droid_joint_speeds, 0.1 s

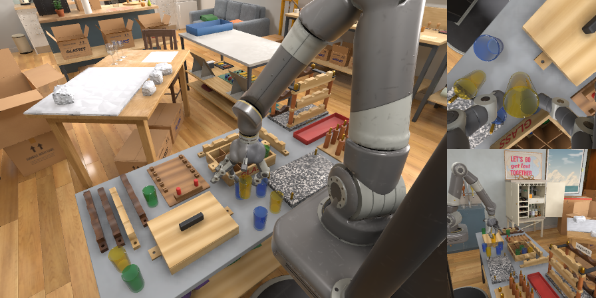R joints 26 10 35 141 -19 35 -33, 395 51 167, 3 1 -100, 75 66 3, 41, tips 0 -34 176, 30 107 171, 0 30 178, -30 107 171. Torso joints 796. Base. Camera -80 447 784, 66 -43 -62, -56 -82 -3

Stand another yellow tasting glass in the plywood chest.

[0.23, 0.25, -0.24, -0.44, -0.20, 0.25, -0.48, 0.83, 0.000, 0.000, 0.000, 0.000, -0.022, 0.008, 0.000, 0.000, 0.000, 0.000, 0.011, -0.007, 0.000, 0.000, 0.000, 0.00]
